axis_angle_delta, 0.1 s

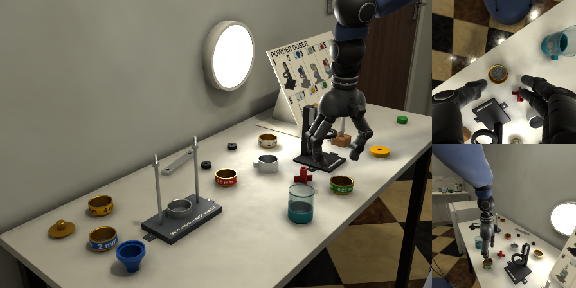R 581 -339 103, 0 0 -100, 48 88 0, 67, tips 0 -45 176, 15 44 178, -15 44 178. Base. Camera -2 564 604, 69 -60 -41, -66 -75 -2

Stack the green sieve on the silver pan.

position: -0.8 -1.7 -3.4; rotation: -0.32 0.07 0.94 1.1; gripper: 6.8; thumb: 0.0 0.0 0.0; index: 0.0 0.0 0.0; middle: 0.0 0.0 0.0
base: 0.0 0.0 0.0
